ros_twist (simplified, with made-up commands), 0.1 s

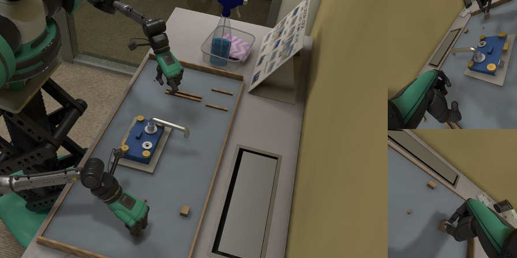R 524 -325 811, 0 0 -100, 100 -6 0, 0, tips 15 35 124, 16 54 126, 6 44 72, -10 40 64, -21 39 58. L 440 191 860, -1 0 -100, -82 58 1, 24, tips 16 -20 107, 17 -74 107, 6 -44 74, -10 -40 66, -22 -39 59. Base. Camera 766 -883 1838, -13 68 -72, 96 27 8

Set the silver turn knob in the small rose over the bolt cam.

right_twist: {linear: {x: -0.004, y: 0.016, z: 0.092}, angular: {x: 0.00, y: 0.00, z: 0.00}}
right_gripper: {position: 0.000}
right_thumb: {thumb_x: 0.000, thumb_y: 0.000, thumb_z: 0.000}
right_index: {index_x: 0.000, index_y: 0.000, index_z: 0.000}
right_middle: {middle_x: 0.000, middle_y: 0.000, middle_z: -0.019}
right_ring: {ring_x: 0.000, ring_y: 0.000, ring_z: -0.018}
right_little: {little_x: 0.002, little_y: 0.010, little_z: -0.015}
left_twist: {linear: {x: 0.000, y: 0.000, z: 0.000}, angular: {x: 0.00, y: 0.00, z: 0.00}}
left_gripper: {position: 0.025}
left_thumb: {thumb_x: 0.000, thumb_y: 0.000, thumb_z: 0.000}
left_index: {index_x: 0.000, index_y: 0.000, index_z: 0.000}
left_middle: {middle_x: 0.000, middle_y: 0.000, middle_z: 0.000}
left_ring: {ring_x: 0.000, ring_y: 0.000, ring_z: 0.000}
left_little: {little_x: 0.000, little_y: 0.000, little_z: 0.000}
cmd_vel: {linear: {x: 0.000, y: 0.000}, angular: {z: 0.00}}
